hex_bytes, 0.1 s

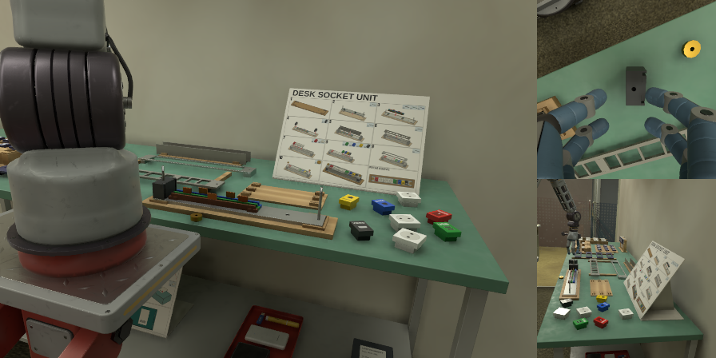R -407 224 834, 1 100 -1, -79 1 61, 40, tips 18 -28 147, 18 28 146, -18 28 146, -18 -28 146. Base. Camera 322, 1 30 95, 100 -4 0

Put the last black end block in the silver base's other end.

80D82586A800800800AF8800800800800800800800800800800800800800800800
